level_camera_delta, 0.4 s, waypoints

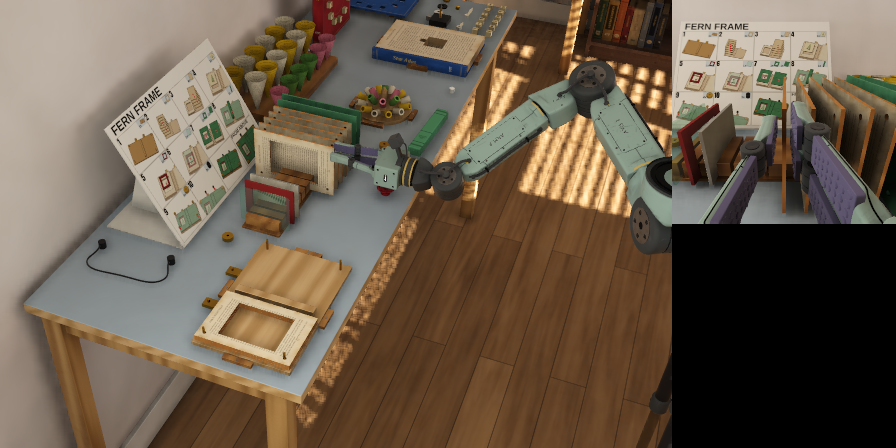R 25 1099 1585, -93 0 37, 37 0 93, 12. Base. Camera 1220, 1 63 77, 100 -1 0

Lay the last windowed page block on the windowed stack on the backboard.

R480500508500500500500 B500500500
